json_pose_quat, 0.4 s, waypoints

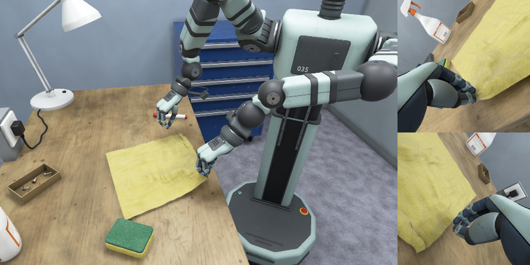R 341 -429 960, 4 -3 -100, 83 -55 5, 0, tips 13 36 102, 20 46 105, 5 45 104, -9 35 49. L 500 -236 959, 6 -6 -100, -67 73 -9, 0, tips 12 -33 106, 20 -42 105, 5 -43 105, -9 -36 47. Camera 990 -86 1472, -76 -27 -60, -35 94 2
{"right": {"position": [0.341, -0.429, 0.960], "rotation": [0.023, 0.881, 0.472, 0.011], "gripper": 0.000, "thumb": [0.013, 0.036, 0.102], "index": [0.020, 0.046, 0.105], "middle": [0.005, 0.045, 0.104], "ring": [-0.009, 0.035, 0.049]}, "left": {"position": [0.500, -0.236, 0.959], "rotation": [0.018, -0.363, 0.931, -0.041], "gripper": 0.000, "thumb": [0.012, -0.033, 0.106], "index": [0.020, -0.042, 0.105], "middle": [0.005, -0.043, 0.105], "ring": [-0.009, -0.036, 0.047]}}

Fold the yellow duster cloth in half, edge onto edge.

{"right": {"position": [0.345, -0.433, 0.969], "rotation": [0.029, 0.877, 0.480, 0.012], "thumb": [0.013, 0.036, 0.103], "index": [0.020, 0.044, 0.105], "middle": [0.005, 0.042, 0.105], "ring": [-0.008, 0.034, 0.056]}, "left": {"position": [0.502, -0.237, 0.967], "rotation": [0.018, -0.366, 0.929, -0.047], "thumb": [0.014, -0.050, 0.100], "index": [0.018, -0.035, 0.103], "middle": [0.005, -0.036, 0.102]}}
